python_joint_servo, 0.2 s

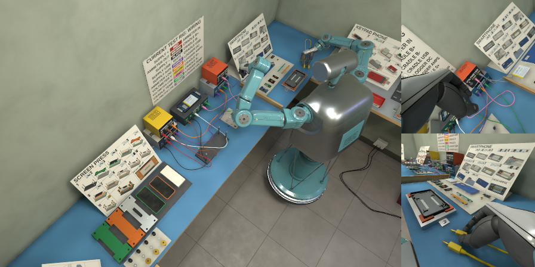R joints 105 68 -110 76 -33 63 135, 515 -346 15, -36 41 -84, 75 66 0, 2, tips 16 34 125, 16 57 126, 6 44 74. L joints 112 63 -46 118 -95 111 -127, 469 309 305, 1 -3 -100, -100 -7 0, 11, tips 15 -28 125, 15 -66 125, 6 -43 74. Torso joints 172. Base. Camera -309 1142 1474, 44 -30 -85, -56 -83 -1
right.servo_j([1.838, 1.185, -1.922, 1.327, -0.576, 1.096, 2.364])
right.gripper.move(0.002)
right.move_thumb(0.016, 0.034, 0.125)
right.move_index(0.016, 0.057, 0.126)
right.move_middle(0.006, 0.044, 0.074)
left.servo_j([1.947, 1.101, -0.803, 2.053, -1.667, 1.935, -2.225])
left.gripper.move(0.011)
left.move_thumb(0.015, -0.028, 0.125)
left.move_index(0.015, -0.066, 0.125)
left.move_middle(0.006, -0.043, 0.074)
torso.move(0.172)
base.move(0.000, 0.000, 0.000)

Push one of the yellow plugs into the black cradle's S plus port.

right.servo_j([1.836, 1.185, -1.922, 1.328, -0.575, 1.093, 2.362])
right.gripper.move(0.000)
right.move_thumb(0.016, 0.042, 0.122)
right.move_index(0.017, 0.049, 0.122)
left.move_thumb(0.014, -0.028, 0.124)
left.move_index(0.015, -0.065, 0.125)
